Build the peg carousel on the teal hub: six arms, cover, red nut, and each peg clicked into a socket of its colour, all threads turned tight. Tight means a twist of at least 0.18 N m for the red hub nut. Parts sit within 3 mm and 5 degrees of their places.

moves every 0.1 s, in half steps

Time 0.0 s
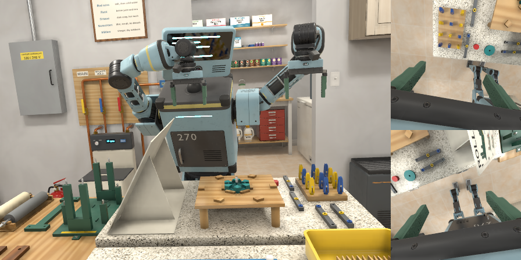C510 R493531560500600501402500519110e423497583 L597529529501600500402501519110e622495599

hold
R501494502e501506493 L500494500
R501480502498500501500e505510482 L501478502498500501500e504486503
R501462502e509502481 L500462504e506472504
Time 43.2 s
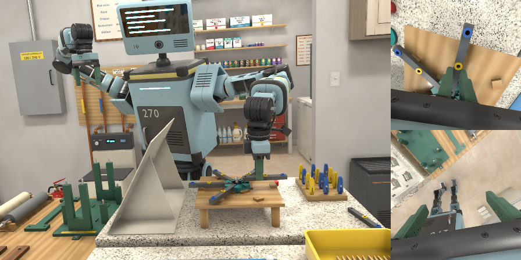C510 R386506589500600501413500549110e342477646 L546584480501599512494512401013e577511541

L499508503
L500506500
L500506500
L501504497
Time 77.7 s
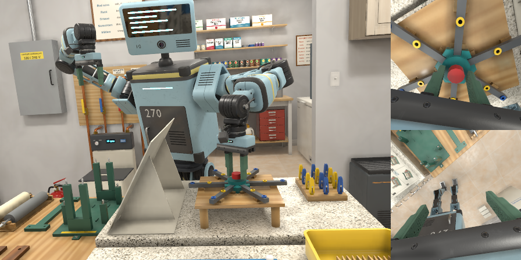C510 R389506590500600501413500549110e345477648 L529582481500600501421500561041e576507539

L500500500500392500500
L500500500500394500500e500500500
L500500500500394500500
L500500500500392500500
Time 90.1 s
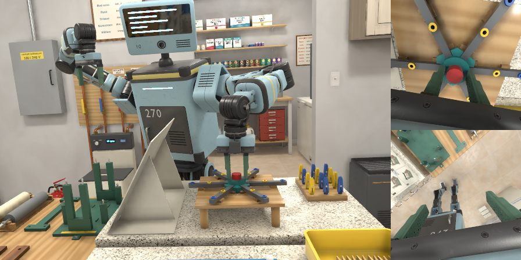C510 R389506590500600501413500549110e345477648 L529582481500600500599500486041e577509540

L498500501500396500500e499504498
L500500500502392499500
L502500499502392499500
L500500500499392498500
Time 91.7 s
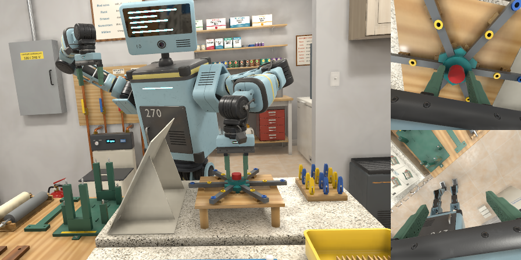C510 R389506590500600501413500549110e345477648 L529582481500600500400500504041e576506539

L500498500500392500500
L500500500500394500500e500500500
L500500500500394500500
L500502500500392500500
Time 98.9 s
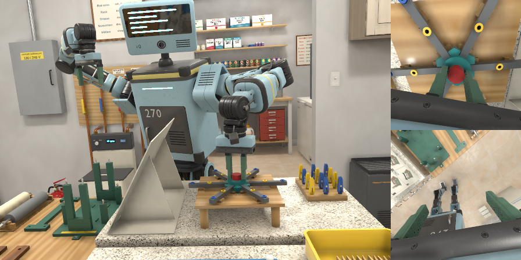C510 R389506590500600501413500549110e345477648 L529582481500600500409500541029e576506539

L500500500500546500500
L500500500500570500500
L500500500500588500500
L500500500500596500500e503508501
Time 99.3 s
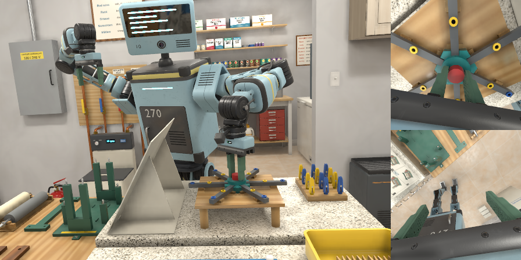C510 R389506590500600501413500549110e345477648 L529582481501600500444500583028e576507539

L502500499500598500500
L502500499500598500500
L502500499500598500500
L503500501500598500500
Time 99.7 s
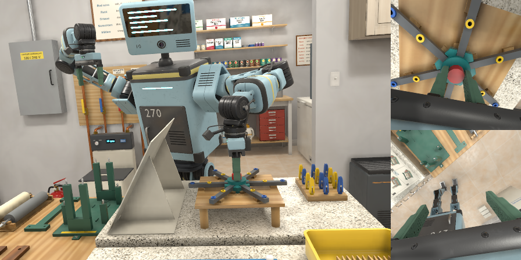C510 R388506590501600501413500549110e345477648 L529582481500600500514500599028e576508539

L503500501500598500500
L502500499500600500500e503508501
L502500499500598500500
L502500499500598500500
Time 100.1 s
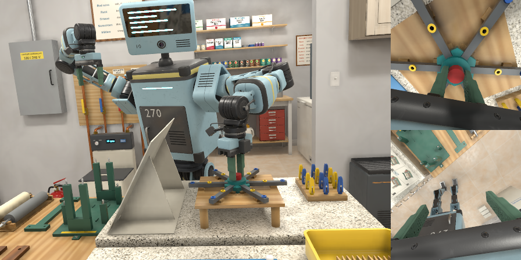C510 R389506590500600501413500549110e345477648 L529582481500600501578499563028e576509539

L502500499500592500500
L503500501500558500500
hold
hold
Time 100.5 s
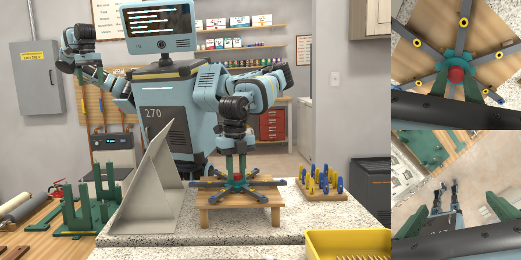C510 R388506590500600501413500549110e345477648 L529583481500600501594500533028e576509539

L503500501500502500500
hold
hold
L503500501500500500513
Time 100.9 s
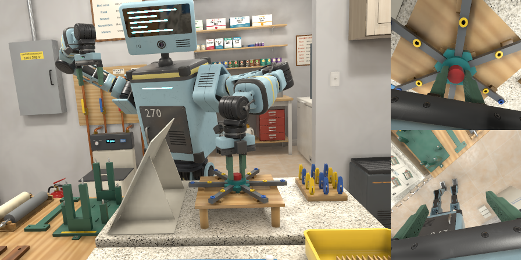C510 R388506590500600501413500549110e345477648 L529583481500600501595500533029e576509539

hold
hold
hold
L500496500
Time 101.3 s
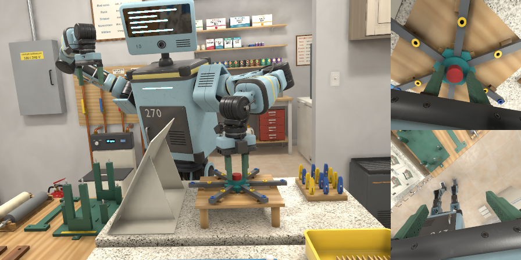C510 R389506590500600501413500549110e345477648 L529582482500600501595500533041e576509540

L504474503500498500500
L515456508500492500487
L549464530500474500500
L586486550500454500500
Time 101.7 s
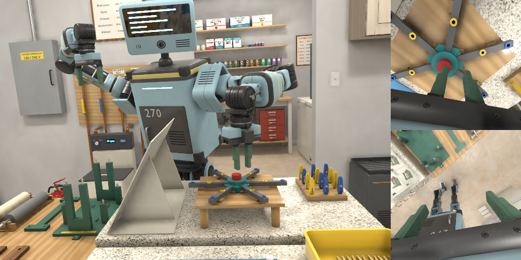C510 R388506590501600501413500549110e345477648 L537575486500600500589500545028e582510544

L604508562500446500500
L608520566502444499500
L608524566502442499500e553600594
L608524564501442497500e538590595
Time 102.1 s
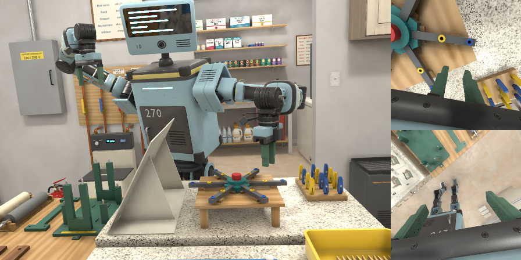C510 R389506590501600501413500549110e345477648 L560579499500600500563500578028e597530564

L610526565501442497500e526580594
L608524566502444499500e518564591
L606526565502446499500e518536589
L599524560501448497500
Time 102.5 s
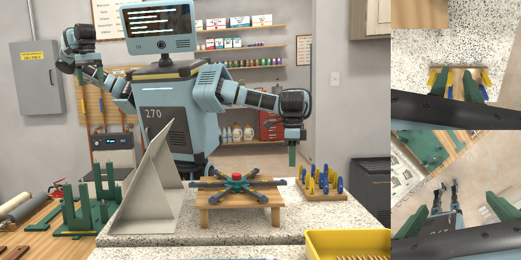C510 R389506590500600501413500549110e345477647 L582584513500600500526500597028e602544584

L579524547501458497500
L553524533502472499500
L527514516502486499500
hold
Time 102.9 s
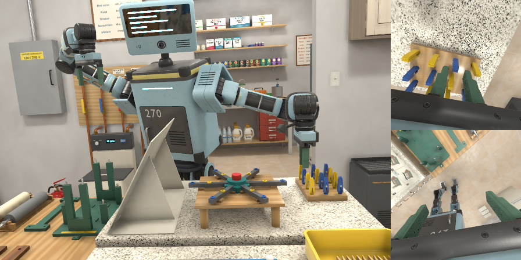C510 R389506590500600501413500549110e345477648 L592588519500600501508499600028e602548594

hold
L500500500
L500504500
L499522498
L499540498498498501500
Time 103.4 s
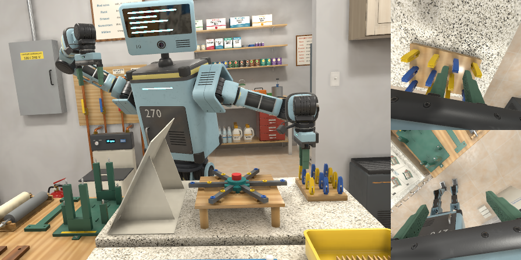C510 R389506590500600501413500549110e345477648 L592590519500600501508499600028e602548594

L501548497
L500544500500500500472
L500526500
L500508500
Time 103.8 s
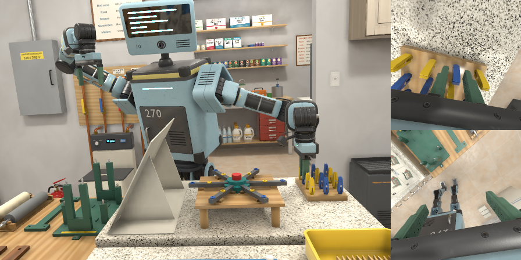C510 R389506590500600501413500549110e345477648 L592599518500600501507499600028e601550595

hold
hold
L500500500
hold
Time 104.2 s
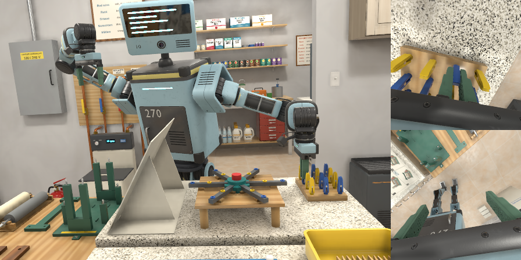C510 R389506590500600501413500549110e345477648 L592599518500600500507500600011e601550595

hold
L500496500
L500476500
L500450500
L496422500
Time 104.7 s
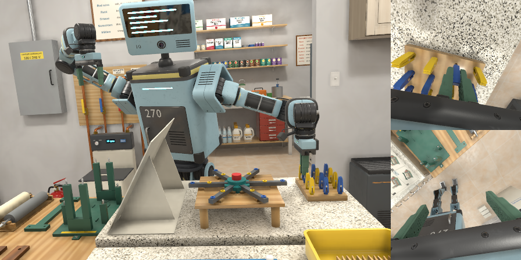C510 R389506590500600501413500549110e345477648 L592593518500600500507500600011e602549594

L485406496e509464481
L455414484500500500500e511448466
L423436472e504454447
L402464465
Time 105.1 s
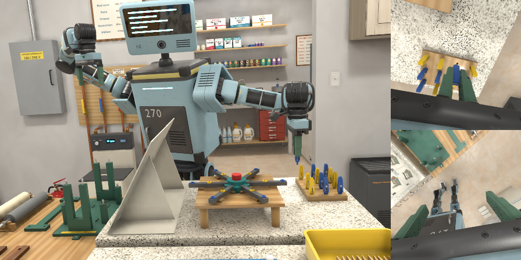C510 R389506591500600501413500549110e345477648 L583576515501600500507500600011e603540587

L393482460500502500500
L390490459
L388492460
L388492460499502503500
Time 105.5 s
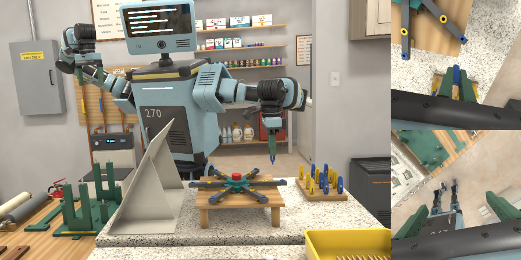C510 R389506590500600501413500549110e345477648 L559573507501600500508500600011e600532571

L388492460
L388492460
L388492460
L388492460498502501500
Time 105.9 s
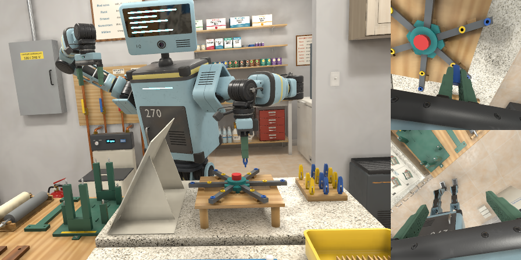C510 R389506590500600501413500549110e345477648 L535571499501600500509500600011e590518553

L388492460
L386492461501502502500e417450426
L388494460501502502500
L391500461
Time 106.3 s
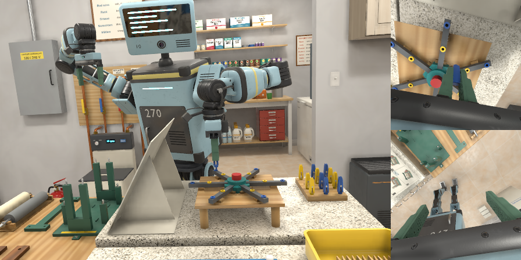C510 R389506590500600501413500549110e345477648 L511570491501600501510499599011e572506536

L399506464
L428520474e429476467
L460528486e457484483
L486518493e481492493
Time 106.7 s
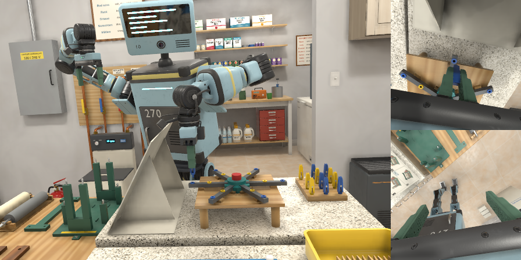C510 R388506590500600501413500549110e345477647 L495574485501600501510499599011e556501529

Le496496500
L502502499
L499500498500502500500
L500504500500502500500
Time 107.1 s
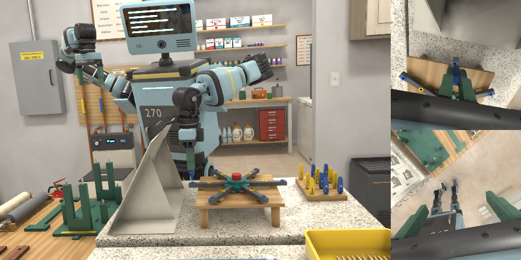C510 R389506591500600501413500549110e345477648 L494574485501600500511500599011e555500528

hold
hold
L501504497500498500500
L500510496
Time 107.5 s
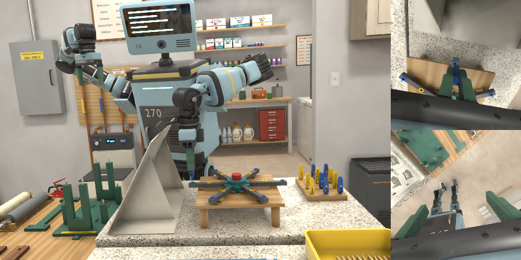C510 R389506591500600501413500549110e345477648 L495575485500600500510500599011e555501528

L501514497500498500500
L501514497
L500516500
L500518500e495498498
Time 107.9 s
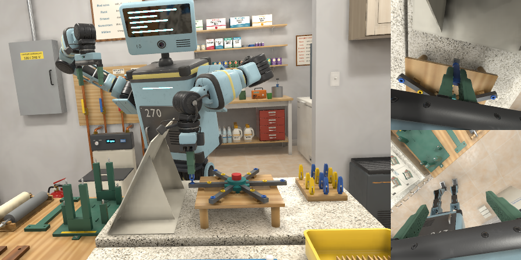C510 R389506591500600500413500549110e345477648 L495577484500600500510500600011e555501528

L500522500e492494497
L500522500e492496497
L500520500
hold
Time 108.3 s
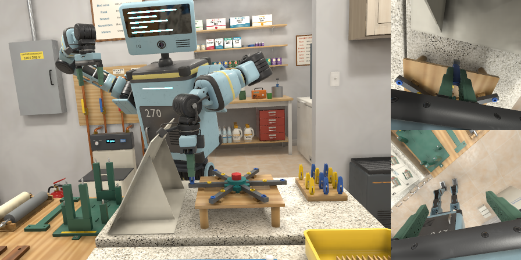C510 R389506591500600500413500549110e345477648 L495579484501600500510500600011e554500528

L500502500
L500494500
L498492501
L498492501
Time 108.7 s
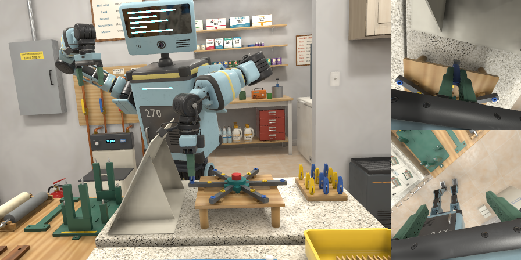C510 R389506590500600501413500549110e345477648 L495579484500600500510500600011e554500528

hold
hold
hold
L498502501
L498506501500500500514
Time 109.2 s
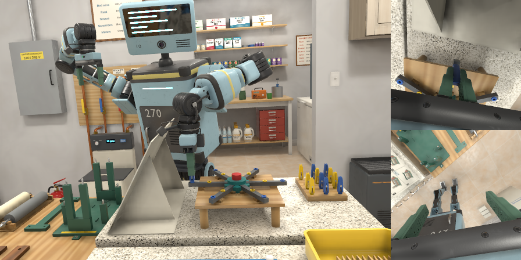C510 R389506590500600501413500549110e345477648 L495578484501600500510500600011e554499528

L500506500
hold
hold
L500496500
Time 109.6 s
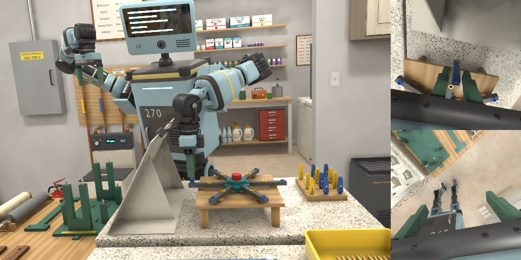C510 R389506590500600501413500549110e345477648 L495579484501600500510500600025e554500528

L500474500
L505450502500500500503
L535442504
L570452507
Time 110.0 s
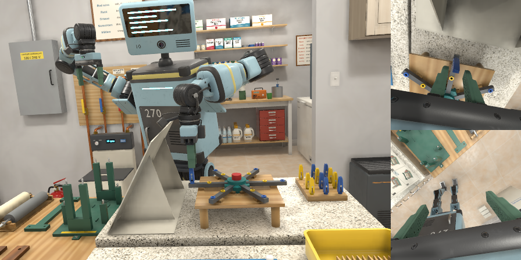C510 R388506590501600501413500549110e345477648 L497570485500600500510500600028e557497530

L602480510
L618510511
L622524511
L622526511
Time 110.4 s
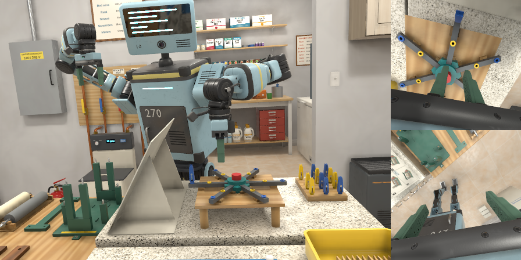C510 R389506590501600501413500549110e345477648 L522570487500600500510500600028e576503540

L620526512
L623526513
L625526512500498500500
L624526510
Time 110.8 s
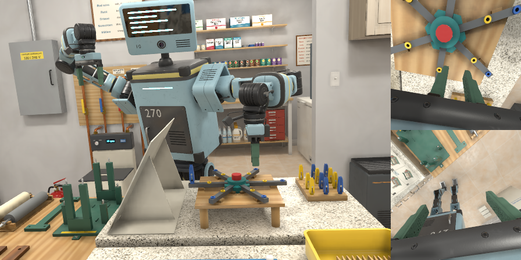C510 R389506590501600501413500549110e345477648 L548575489499600500509500600028e591518554

L622526511
L623526513e526560550
L623526513e519546546
L625526512501498497500e513536538
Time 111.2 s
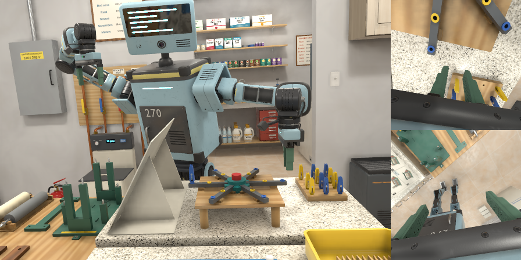C510 R389506590500600500413500549110e345477648 L574581491499600500509500600028e597532565

L620526512e509530529
L611524510e507520523
L587526507e503512512
L561520502e502504508
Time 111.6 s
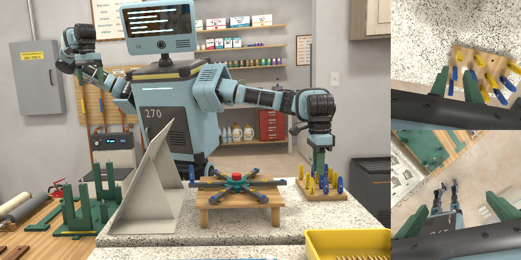C510 R389506590500600501413500549110e345477648 L597586493500600500509500600028e599537570

L531512501
L511504499
hold
hold
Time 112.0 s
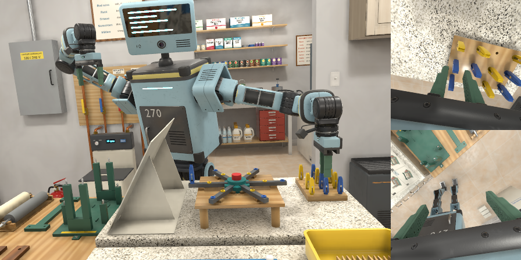C510 R389506590500600501413500549110e345477648 L602588494500600500509500600028e599538571

hold
hold
L502520499500496500500
L504542500500494500500
